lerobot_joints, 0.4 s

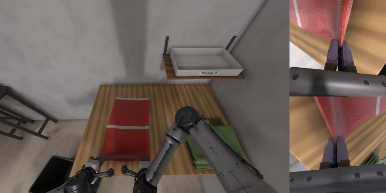R joints 70 5 -128 126 27 -106 55, 297 -29 49, 61 -13 -78, 76 -16 63, 4. L joints 33 62 -84 134 2 -60 161, 348 215 48, 59 -21 -78, -73 26 -63, 6. Torso joints 344. Base. Camera 233 -14 726, 59 -11 -80, -19 -98 0
{"right_j1.pos": 69.8, "right_j2.pos": 5.4, "right_j3.pos": -127.5, "right_j4.pos": 126.0, "right_j5.pos": 27.1, "right_j6.pos": -106.0, "right_j7.pos": 55.5, "right_grip.pos": 5, "left_j1.pos": 33.4, "left_j2.pos": 62.2, "left_j3.pos": -84.1, "left_j4.pos": 134.5, "left_j5.pos": 2.3, "left_j6.pos": -60.3, "left_j7.pos": 160.9, "left_grip.pos": 7, "t1.pos": 344.3, "forward.pos": 0.0, "left.pos": 0.0, "turn_left.pos": 0.0}

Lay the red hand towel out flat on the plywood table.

{"right_j1.pos": 67.2, "right_j2.pos": 3.0, "right_j3.pos": -129.5, "right_j4.pos": 124.1, "right_j5.pos": 26.0, "right_j6.pos": -107.4, "right_j7.pos": 58.0, "right_grip.pos": 3, "left_j1.pos": 26.3, "left_j2.pos": 62.7, "left_j3.pos": -80.4, "left_j4.pos": 133.6, "left_j5.pos": -2.2, "left_j6.pos": -58.0, "left_j7.pos": 160.3, "left_grip.pos": 8, "t1.pos": 343.8, "forward.pos": -0.1, "left.pos": 0.2, "turn_left.pos": 0.0}
